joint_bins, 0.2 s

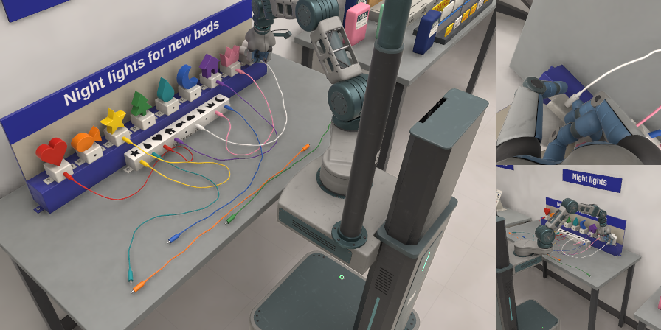R joints 59 -43 39 76 8 48 -112, 654 -324 110, 24 -16 -96, 4 99 -16, 18, tips 0 -39 157, -16 0 127, 0 -2 144, 22 0 96. Torso joints 575. Base. Camera -390 924 1056, 49 -56 -67, -75 -66 0

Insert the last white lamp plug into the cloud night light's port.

130 124 121 134 129 129 130 6 128 128 128 128 128 128 128 128 128 128 128 128 128 128 128 128
